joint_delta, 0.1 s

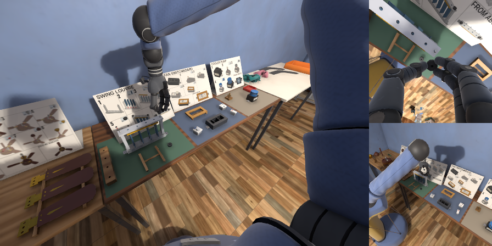R joints 132 19 -121 111 -62 32 -147, 681 -23 221, 0 0 -100, 83 -56 0, 14, tips 0 -18 176, 15 19 177, -15 17 177. Torso joints 566. Base. Camera 138 -22 589, 73 -17 -66, -23 -97 0

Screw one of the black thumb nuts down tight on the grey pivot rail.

R493490486486512494415486t500517493i500486495m500487495 B500500500
